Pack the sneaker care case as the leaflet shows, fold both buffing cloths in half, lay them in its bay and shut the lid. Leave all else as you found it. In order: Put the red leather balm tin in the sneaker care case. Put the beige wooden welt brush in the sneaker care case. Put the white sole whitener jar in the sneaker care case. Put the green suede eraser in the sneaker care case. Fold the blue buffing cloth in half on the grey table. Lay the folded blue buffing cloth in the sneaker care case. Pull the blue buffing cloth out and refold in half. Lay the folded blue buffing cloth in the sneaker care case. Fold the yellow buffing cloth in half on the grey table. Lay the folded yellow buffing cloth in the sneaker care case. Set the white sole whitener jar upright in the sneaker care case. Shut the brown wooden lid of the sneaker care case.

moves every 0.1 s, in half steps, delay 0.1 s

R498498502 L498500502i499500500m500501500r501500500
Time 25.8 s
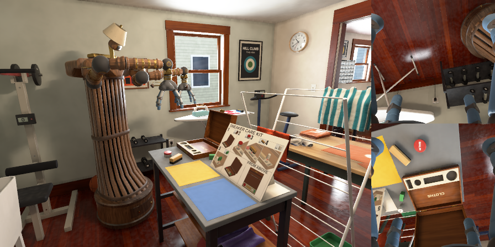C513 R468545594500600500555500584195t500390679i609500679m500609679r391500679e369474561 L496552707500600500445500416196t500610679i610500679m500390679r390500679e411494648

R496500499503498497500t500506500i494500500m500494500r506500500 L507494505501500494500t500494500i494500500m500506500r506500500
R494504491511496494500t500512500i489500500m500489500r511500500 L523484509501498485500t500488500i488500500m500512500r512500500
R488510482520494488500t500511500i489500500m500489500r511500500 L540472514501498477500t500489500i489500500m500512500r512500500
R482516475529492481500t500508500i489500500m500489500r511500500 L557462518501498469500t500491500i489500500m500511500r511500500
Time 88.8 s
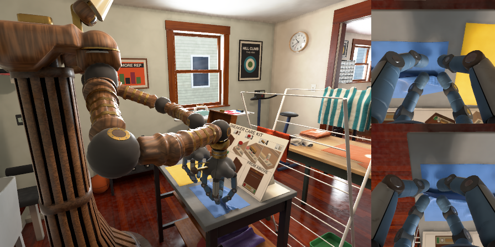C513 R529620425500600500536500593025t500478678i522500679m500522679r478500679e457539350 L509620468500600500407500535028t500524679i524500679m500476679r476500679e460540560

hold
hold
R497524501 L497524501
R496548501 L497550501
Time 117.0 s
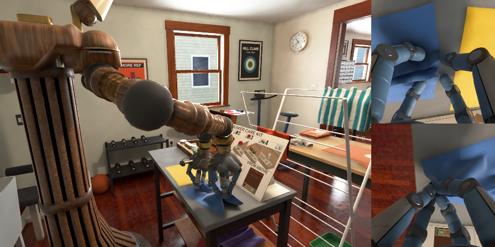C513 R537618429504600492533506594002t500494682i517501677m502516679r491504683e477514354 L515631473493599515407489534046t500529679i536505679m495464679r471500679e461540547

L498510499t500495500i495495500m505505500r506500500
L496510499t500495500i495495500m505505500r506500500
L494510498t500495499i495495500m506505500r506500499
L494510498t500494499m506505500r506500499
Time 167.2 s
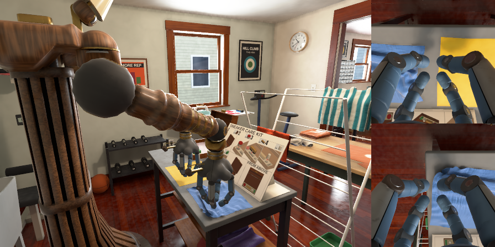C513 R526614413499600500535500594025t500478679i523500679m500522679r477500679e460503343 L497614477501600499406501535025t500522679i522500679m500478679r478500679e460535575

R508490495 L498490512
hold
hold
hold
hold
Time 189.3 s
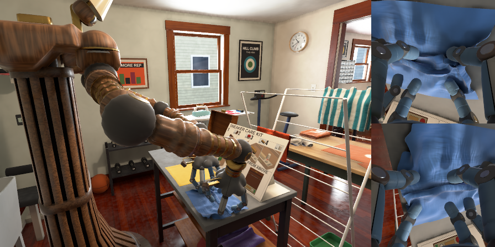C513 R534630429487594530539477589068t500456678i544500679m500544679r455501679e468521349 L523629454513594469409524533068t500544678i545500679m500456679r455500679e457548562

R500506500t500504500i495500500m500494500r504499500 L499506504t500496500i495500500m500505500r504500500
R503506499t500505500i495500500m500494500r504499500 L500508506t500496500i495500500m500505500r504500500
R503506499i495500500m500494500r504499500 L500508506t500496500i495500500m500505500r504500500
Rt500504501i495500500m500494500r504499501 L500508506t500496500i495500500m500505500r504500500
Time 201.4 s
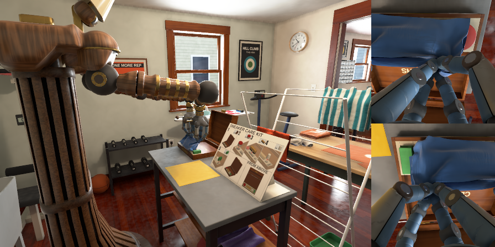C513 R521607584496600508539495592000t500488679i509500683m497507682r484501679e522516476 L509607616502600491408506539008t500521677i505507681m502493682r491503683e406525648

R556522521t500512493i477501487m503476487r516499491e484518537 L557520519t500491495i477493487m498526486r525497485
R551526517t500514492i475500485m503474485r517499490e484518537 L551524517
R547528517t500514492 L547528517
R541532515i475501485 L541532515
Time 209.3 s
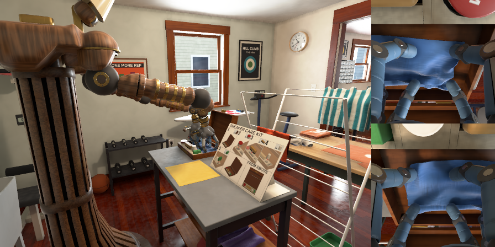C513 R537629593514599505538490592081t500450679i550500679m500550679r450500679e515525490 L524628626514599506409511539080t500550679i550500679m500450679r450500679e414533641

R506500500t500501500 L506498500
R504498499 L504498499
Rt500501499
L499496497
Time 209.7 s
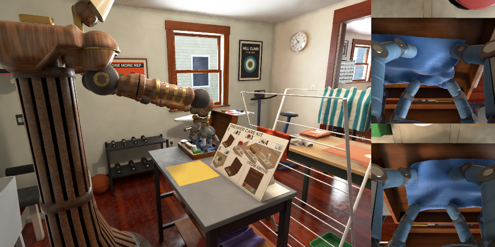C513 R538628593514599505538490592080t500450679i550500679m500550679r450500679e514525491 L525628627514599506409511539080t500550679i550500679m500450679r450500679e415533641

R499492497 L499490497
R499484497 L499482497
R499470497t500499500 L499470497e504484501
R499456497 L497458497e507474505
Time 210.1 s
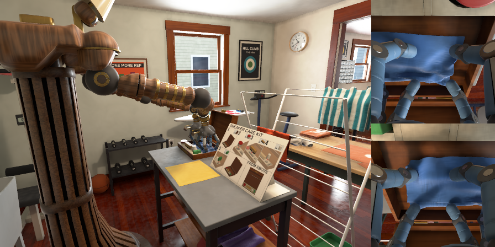C513 R538625593514599506538489592079t500451679i550500679m500550679r450500679e515523490 L525625627514599506409511539080t500550679i550500679m500450679r450500679e414531642

R495442496 L495444496
R488436493e509466493 L489434494
R483432489e511460493 L484430492
R481434489 L481434489
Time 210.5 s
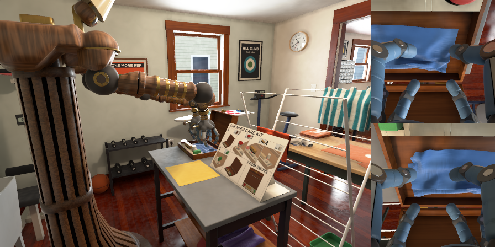C513 R537612592515599506538489592080t500450679i550500679m500550679r450500679e518515487 L523612626515599506409511539080t500550679i550500679m500450679r450500679e412524645

R482450491 L482450491
R488468493 L488468493
R495486496 L493486495
hold
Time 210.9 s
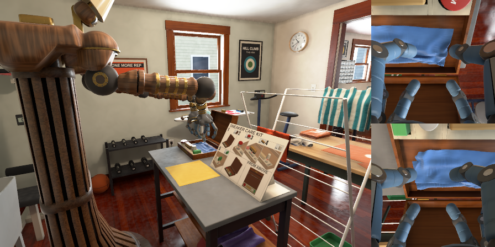C513 R534604591515599506538489592080t500450679i550500679m500550679r450500679e519512485 L521604625515599506409511539080t500550679i550500679m500450679r450500679e410521647

hold
hold
R480496480499500502500t500497500i503500500m500503500r497500500 L472496488499500502500t500503500i503500500m500497500r497500500
R461496460499500504500t500491500i509500500m500509500r491500500 L444496478498500506500t500509500i508500500m500491500r492500500e476498513
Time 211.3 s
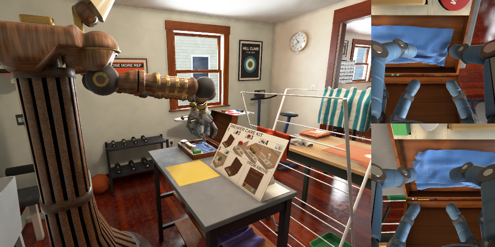C513 R534605591514599506538489592080t500450679i550500679m500550679r450500679e519511485 L520604625514599506409511539080t500550679i550500679m500450679r450500679e410521647

R447494442498500506500t500486500i514500500m500514500r486500500e512498460 L420494469497500508500t500514500i514500500m500486500r487500500e465496519
R435494432497500509500t500484500i517500500m500517500r483500500e515498452 L405494463497500509500t500516500i517500500m500483500r483500500e454500522
R429496427496500511500t500487500i514500500m500514500r486500500e514502450 L399496457494500511500t500514500i515500500m500485500r485500500e453506519
R429496425496500511500e511504447 L400496449493500512500t500508500m500491500e458508517
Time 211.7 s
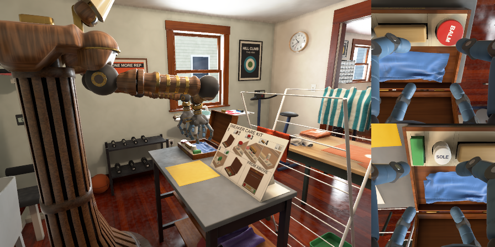C513 R519604576509600504539493592116t500432679i567500679m500568679r432500679e523510472 L499603617508600503408506539116t500568679i567500679m500433679r433500679e397521654

R434496418498500510500e513506436 L413500430490500511500e469516508
R441498410500500511500e511510423 L430502411486500508500e480524501
R453502400504500512500e508514403 L461504392484500503500e501534492
R465506391508498514500e504518382 L486508380482500498500e519542482
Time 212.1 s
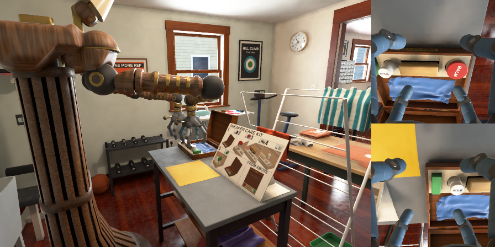C513 R506604557502600505539495592123t500429679i571500679m500571679r429500679e526511454 L484604598504600494408506538123t500571679i572500679m500429679r428500679e391525655

R483508388512498513500e495522362 L505510376481500495500e530548475
R499508387515498512500e484518350 L514508380479500494500e534548472
R507510388517498511500e474504348 L517508383479498492500e532548469
R510510391520498509500e462504348 L516510387481498493500e534550465
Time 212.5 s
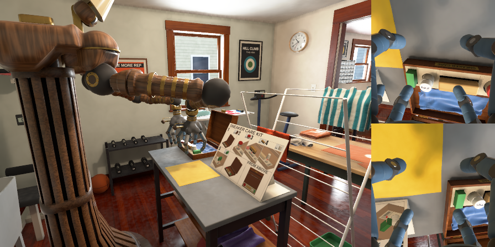C513 R504605536494599515538489592123t500429679i571500679m500571679r429500679e525514430 L486606575508598481408515537123t500571679i572500679m500429679r428500679e396532651

R514510392520498509500e447514349 L515510388481500493500e532550465
R514512392520500509500e434522355 L514510390482500491500e531550462
R512518396518500509500 L516516393482498491500e530550460
R511526400518498509500 L518528398484498492500e529552455
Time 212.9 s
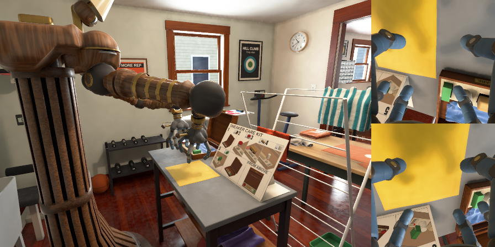C513 R508609510487594531538476589123t500429679i571500679m500571679r429500679e509517387 L491609547514593467409525532123t500571679i572500679m500429679r428500679e405545641

R508542424514498507500 L519542413489500494500e532548454
R505562463 L518556434e529542455
R498564493 L514558461e519534464
R499552502 L508552484e506526477
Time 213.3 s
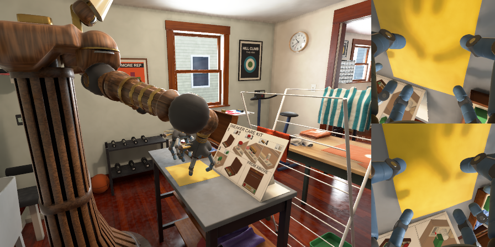C513 R509620500483591538538471588123t500429679i571500679m500571679r429500679e499525377 L496620531516592463409528531123t500571679i572500679m500429679r428500679e411554632

R497532503 L500536494e500518487
hold
R494500498
L497498501
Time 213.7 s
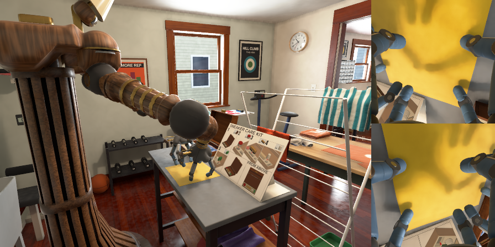C513 R509625500484591537539471588123t500429679i571500679m500571679r429500679e499527377 L496625530516591463409529531123t500571679i572500679m500429679r428500679e411556630

hold
R499498502
hold
R498498506 L498500506
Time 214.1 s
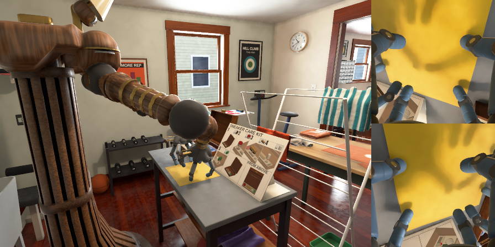C513 R509625500484591537539471588123t500429679i571500679m500571679r429500679e499527377 L496625530516591463409529531123t500571679i572500679m500429679r428500679e411556630

R498498506
hold
hold
R496504501 L494504500
R493510502 L491510501500498500500
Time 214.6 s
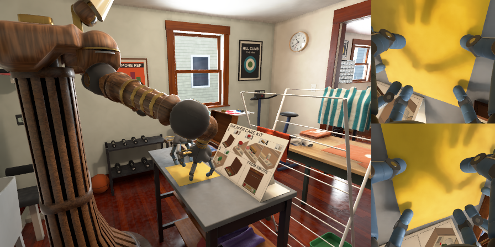C513 R510625501484591537539471588123t500429679i571500679m500571679r429500679e499528378 L496625531516591463409529531123t500571679i572500679m500429679r428500679e411557630

R493512502 L493512502
R496510501 L497512501
R498506499
Lt500501500
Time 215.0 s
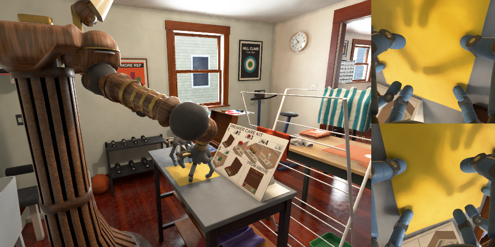C513 R509627501484592537539471588122t500429679i571500679m500571679r429501679e499529378 L495627531517592463409529530123t500571679i572500679m500429679r429499679e410558630

Rt500498501
Rr499498501 Lr499501500
Rt500502501i497500500m500497500r503498501 Lt500497500i497500500m500503499r503501500
R500506500t500505500i495500500m500495500r505498500 L497506503t500495500i495500500m500505499r505501500
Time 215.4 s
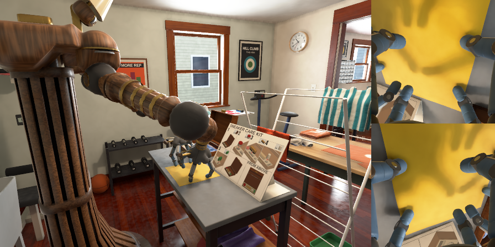C513 R509627501484592536539472588122t500430679i571500679m500571679r429502679e500529379 L495627531516592464409528530123t500571678i572500679m500429679r429499679e411558630

R501506498 Lm500505500
R501506498t500505500i495500500m500495500r505498500 L497506503t500495500i495500500m500505500r505502500
R503506499t500505500i495500500m500495500r505498500 L499506504t500495500i495500500m500505500r505502500
R503506499t500505500i495500500m500495500r505498500 L498506506i495500500m500505500r505502500
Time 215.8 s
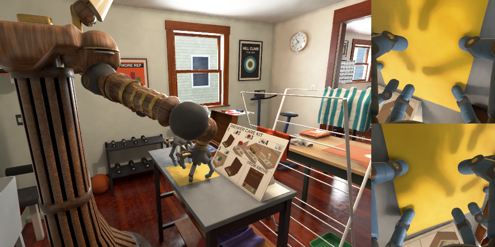C513 R509627500484592536539473588113t500433679i566500679m500566679r433502679e499529378 L495627531516592464409528530113t500567678i566500679m500435679r432498679e410558630

R501506498t500505500i495500500m500495500r505498500 L498506506t500495500i495500500m500505500r505502500
R503506499t500505500i495500500m500495500r505498500 L498506506t500495500i495500500m500505500r505502500
R503506497t500505500i495500500m500494500r505498500 Li495500500m500505500r505502500
R503508497t500505500i495500500m500494500r505498500 L500506506t500496500i495500500m500505500r505502500
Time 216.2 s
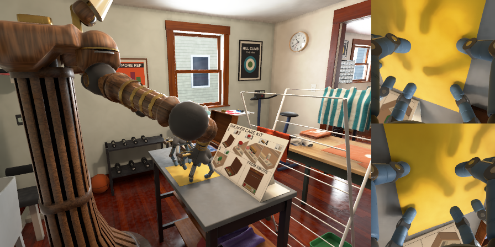C513 R509628499483592536539473588103t500437679i560500679m500560679r438502679e499529378 L494628532516592464409527530103t500563678i560500679m500441679r437498679e409558630

Rt500505500i494500499m500494499r505498500 L500506506t500496500i495500500m500505500r505502500
R505508498i494500499m500494499 L500508506t500496501i495500500m500505500r505502500
Rt500505500i495500500m500495500r505498500 L500508506t500496501i495500500m500505500r505502500
R505508498t500504500i496500500m500496500r504498500 L502508507t500496501i495500500m500504500
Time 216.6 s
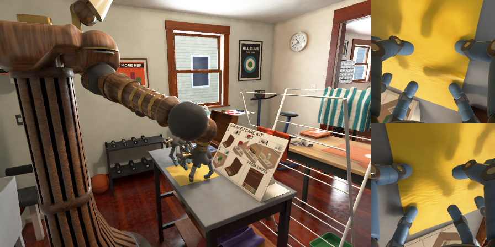C513 R509628499483592536540473588093t500441679i554500678m500554679r442502678e499529378 L494628532515592463409527530095t500560678i555500679m500446679r441498679e409558631

Rt500504500i496500500m500496500r504498500 L501508509t500496500i495500500m500504500r504501500
R505508498t500504500i495500500m500495500r504498500 Lt500495500i495500500m500504500r504501500
R505508498r504498500 L501508509t500495500i495500500m500504500r504501500
R505508498t500504500i496500500m500496500r504498500 L501508509i495500500m500504500r504501500
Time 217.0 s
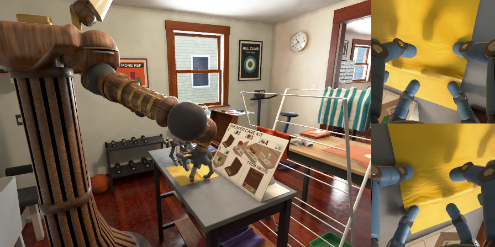C513 R510628498483592536540473588083t500445678i548500679m500548679r447502678e499529377 L493628533515592463408527530085t500556679i549500679m500451679r447499678e408558631

R505508498i496500500m500495500r504498500 L502508507t500496500i495500500m500504500r504501500
R505508498t500503501i496500500r504498500 L502508507499502496500t500496500i495500500m500504500r504501500
R505508498t500503501i496500500m500495500r504498500 L503510510i495500500m500504500r504501500
R505508498t500503501i496500500m500495500r504499501 Lt500496500i495500500m500504500r504501500
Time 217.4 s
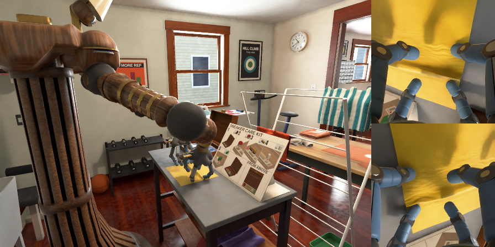C513 R510629497483592536540473588075t500449678i544500679m500543679r451501678e498529377 L493629534515592463408527530076t500551678i543500679m500456679r451499678e407558631

R507510498t500503500i496500500m500495500r504499500 L502508507i495500500m500504500r504501500
R507510498t500504500i496500500m500495500r504499500 L501510509t500497501i495500500m500504500r504501500
R507510498t500503501i496500500m500495500r505499500 Lt500497501i495500500m500504500r504501500
R507510498t500503501i496500500m500495500 L503510510t500497501i495500500m500504500r504501500
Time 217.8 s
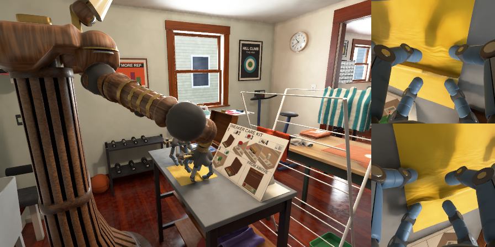C513 R510629496483592536540473588065t500452678i539500679m500537679r456501678e498529376 L493629534515592463408527530067t500547678i537500679m500460679r456499678e407558632

R507510498t500503501i496500500m500495500r504499500 L503510510t500497501i495500500m500504501r504501501
R510510497t500503501i496500500m500495500r504499500 L503510510t500497500i495500500m500504500r504500500
R510510497t500503501i496500500m500495500r504499500 L505510510t500496500i495500500m500505500r504500500
R507510498t500503501i496500500m500495500r504499500 L503510510t500497501i495500500m500506500r505501500
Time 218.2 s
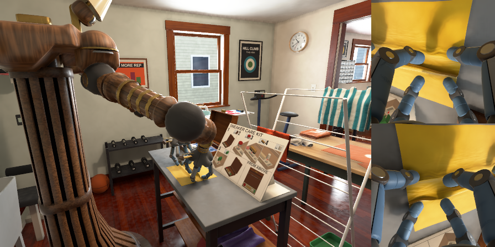C513 R510629495482592536540474588056t500456678i535500679m500532679r460501678e498529376 L492629535515592463408527530060t500544678i532500679m500464679r460499679e406559632

R507510498t500503501i495500500m500495500r504499500 L501510509t500498501i495500500m500505500
R509512499t500503501i495500500m500495500r504500500 L501510509t500498501i495500500m500505500r504501500
R509512499t500503501i495500500m500495500r504500500 L503510510t500497501i495500500m500506500r505501500
R510512497t500503501i495500500m500495500r504500500 L503510510i494500500m500505500
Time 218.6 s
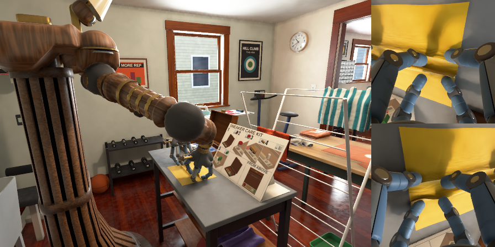C513 R510630495482592536540474588045t500461678i529500679m500526679r465500679e497529376 L492630536515592463409527530048t500539678i526500679m500471679r465499679e405559632

Rt500503501i495500500m500495500r504500500 L503512510t500497501i494500500m500506500r504501500
R509512499t500503501i495500500m500494500r504499500 L503512510t500497501i494500500m500506500r505500500
R509512499t500503501i495500500m500494500r504499500 L503512510t500497501i494500499m500506499
R509512499t500503501i495500500m500494499r504499500 L501510509t500498501i494500499m500506499r504501500
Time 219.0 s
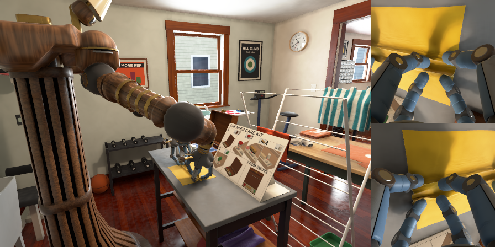C513 R511630494482592536540473588035t500466678i524500679m500521679r469501679e497529375 L492630537515592463409527530037t500534678i520500679m500477679r470499679e405559633

R507512498t500503501i495500500m500494499r504499500 L500510506t500498502i494500500m500506500r504501501
R505510498503498497500t500502502i495500500m500494500r504499501 L500510506t500499502i495500500r504501501
R505510498t500502502i494500500r504499501 L498510506t500499502i495500500m500505500r504501500
R503510497t500502502i494500500m500495500r504499501 L498510506t500498502i494500500m500506500r505502500
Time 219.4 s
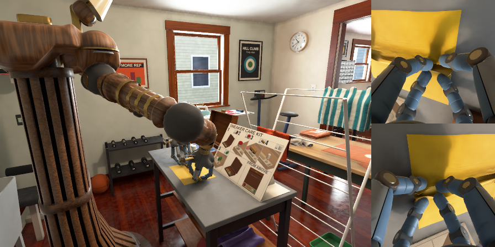C513 R512630493483592536539473588020t500473678i518500679m500513679r475501679e496529375 L492631538516592463409528530023t500526677i513500679m500484679r476498679e404559633

R503510497t500503501i494500499m500494499r505499500 L498510506t500498502i494500500m500506500r505502500
R503512497t500503501i494500499m500494500r505498500 L500510506t500498501i492500501m500507499r505502500
Rt500503501i494500499m500493501r506498500 L502510507t500497501i491499500m501509499r505501500e497498503
R503510499t500502501i494500499m501492500r505498500 L504512508t500497501m501510500r505501500
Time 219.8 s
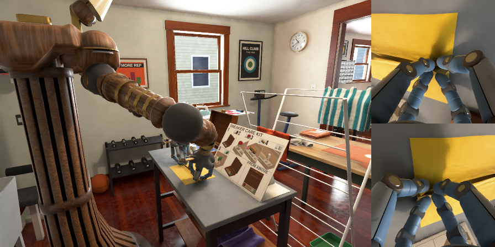C513 R512631492483592536539472588010t500479678i513499680m499509680r481502679e496529374 L491631538515592463409528530014t500522678i509501683m499488681r481499679e403559634

R503512499t500503502i492501500r506498500 L502510507t500498501m501510499r505501500
Rt500503501i490501500r506498499 Lt500497501m500510497r506501500
Rt500503501i489502498r506497499 L502510505t500497501r506502500
Rt500504500r507497499 Lt500497501i496497498r507502499
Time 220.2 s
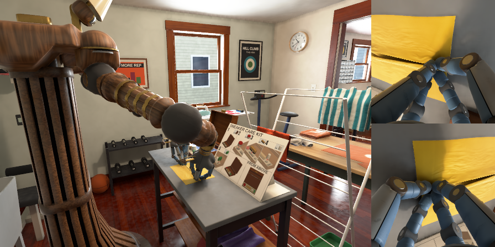C513 R512631492483591537539472588004t500484678i512498684m500507683r485503680e495529374 L491631539516591463409528530008t500517678i505503682m500489684r486498680e403558634

Rt500504500r502497499 Lt500496501r502502499
Rt500504501i490502496 Lt500495500i497497499
R497510501t500505500 Lt500494500
Rt500501499i489502495m500492496r505498498 L504512501t500493499
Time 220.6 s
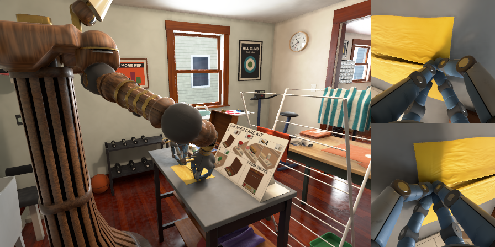C513 R513631492483591537538472588001t500488679i512498684m500508683r486502679e495529373 L491631539516592463409528530007t500515680i506501682m500488684r486498680e403558634

Rt500506496i480502490m500483491r513498494 Lt500493499m500509497
Rt500510494i473502486m500476487r519497490 Lt500495498r503502498
Rt500512493i471503484m500474485r521497488 Lt500492496i487499494m500517492r511502495
Lt500487492i479499489m500525487r518502490
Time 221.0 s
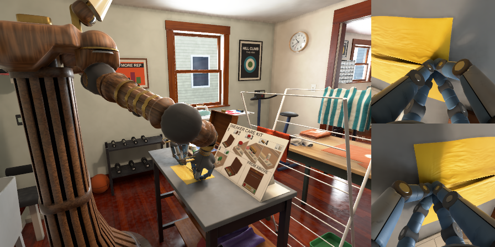C513 R513631492483591537538471588000t500489678i510497684m500507683r488503679e495529374 L491631539515592463409527531005t500513681i508501683m500488684r486498680e403558634

Rm500474485 Lt500484490i474499485m500530484r522502487
hold
hold
R497502503496500499500 L504506499503500499500
R496496505492500497500 L505500498506500500500
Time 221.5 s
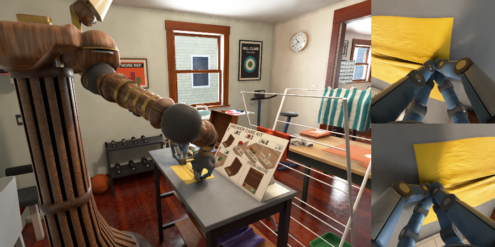C513 R513631492484592536538472588000t500489678i509498683m500507683r488502679e495529374 L491631539515592464409527531003t500513680i507502682m499491683r487499680e403558634

R497488508491500495500 L506492496510500502500
R495478507488500493500 L503482492514500503500
R490466509481500493500t500507496i478502489m500480490r514501493e544458537 L502466488519500507500
R489454513476500489500t500504498i483502492m500485493r509501495 L502454488524500509500t500487493i481498490m501521489r516501491
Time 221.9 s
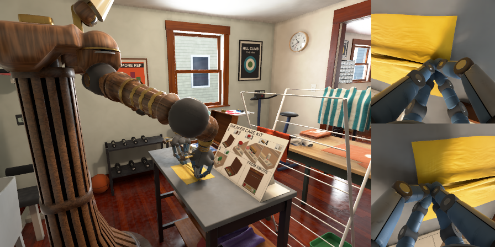C513 R513628493487595529537478590000t500489678i509498683m500507683r489499679e499526376 L492628538512595471408522533003t500513680i507502682m499491683r487499680e409555633

R493452512474500489500t500505497i482502491m501484492r511501494 L502454490526500510500t500488494i483498491m501519490r514501492
R494458511474500489500t500507496i480502490m501482490r513501493 L501460492524500511500t500490495i486498493m501516492r511501494
R495472507482500491500t500508495i477502488m500479489r515501492 L500470494516500508500i485499493m501518491r512501494e554460475
R496482505489500496500t500509495i478502486m500481487r516501491 L499480496511500504500i486499493m501518491
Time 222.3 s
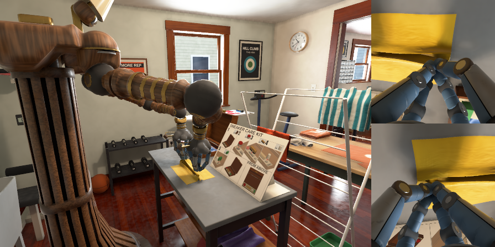C513 R512619495496599511536491593000t500489678i510498684m500507683r488499679e509515387 L493619537505599488407509536004t500513680i506501682m498489684r487499680e424545628

Rt500510494i478502483m500480484r518501489
Rt500511494i476502482m500479483r519501488
Rt500505497i485502489m500487490r511501494
Rt500501500i491501494m499493495r504500498
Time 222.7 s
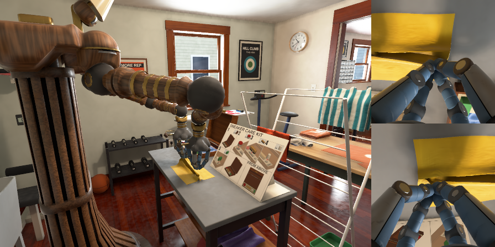C513 R512618495496600508536494593000t500490677i511499682m501509681r489500679e512513391 L493618536504600492407506536004t500513680i507501682m498490684r487499680e429541626

Rt500500499r504499498
Rt500500499i491500494m498493495
R496500499t500501499r505499497
R494500498i491500495 L496500501
hold
Rt500501501i496500498m499498499r504500500
